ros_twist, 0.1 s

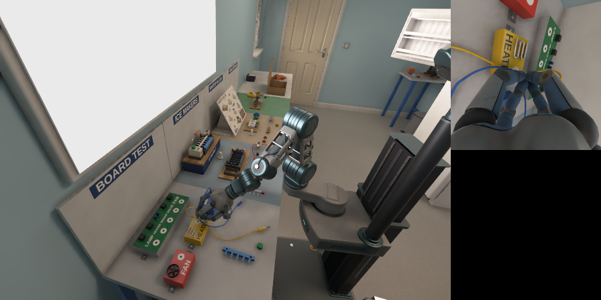R 632 155 99, 71 14 -69, 61 -62 50, 9, tips 0 -13 160, 12 0 160, 0 15 160, -6 0 156. Base. Camera 482 713 824, 8 -82 -57, -99 -11 2

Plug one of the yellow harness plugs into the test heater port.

twist: {linear: {x: -0.006, y: -0.002, z: -0.011}, angular: {x: 0.23, y: 0.06, z: 0.00}}
gripper: {position: 0.000}
thumb: {thumb_x: 0.000, thumb_y: 0.000, thumb_z: 0.000}
index: {index_x: 0.000, index_y: 0.000, index_z: 0.000}
middle: {middle_x: 0.000, middle_y: 0.000, middle_z: 0.000}
ring: {ring_x: 0.000, ring_y: 0.000, ring_z: 0.000}
cmd_vel: {linear: {x: 0.000, y: 0.000}, angular: {z: 0.00}}
